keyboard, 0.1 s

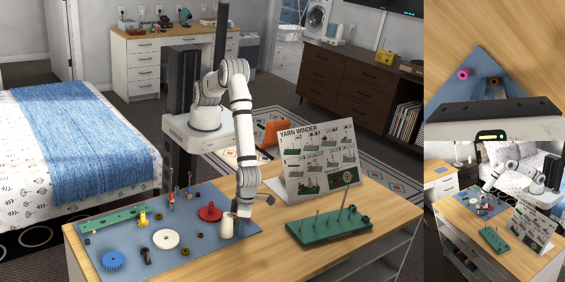R 176 930 1098, 0 100 0, -12 0 -99, 38. Base. Camera 1811, 4 47 88, 100 -8 0

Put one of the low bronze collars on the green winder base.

> x38
